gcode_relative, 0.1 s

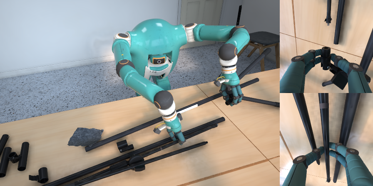R 731 -119 41, 11 28 -95, -97 -17 -16, 6, tips 0 -11 145, 12 11 146, -12 13 146. L 658 167 134, 26 12 -96, -95 -14 -28, 17, tips 0 17 145, 12 -16 146, -12 -18 146. Camera 1230 -389 697, -80 18 -58, 25 97 -6

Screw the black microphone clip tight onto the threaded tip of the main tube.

T1 G91 G1 X-0.2 Y-0.8 Z10.4 A0.5 B-0.1 C0.0 S0.0
T2 G91 G1 X1.0 Y-0.9 Z0.3 A0.0 B0.0 C0.0 S2.4
